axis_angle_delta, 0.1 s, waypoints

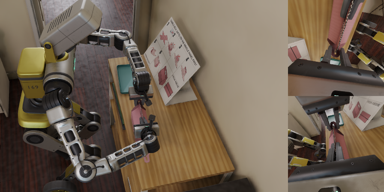R 417 -177 107, -7 91 -42, 100 8 0, 4. L 410 -78 115, -1 15 -99, -100 -8 0, 25. Base. Camera 255 -1052 1316, 12 64 -76, 99 -10 6

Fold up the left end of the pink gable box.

right position: 0.0 0.0 -0.4; rotation: -0.42 0.82 0.39 0.8; gripper: 0.5
left position: 0.1 -0.8 -0.1; gripper: 2.3
base: 0.0 0.0 0.0
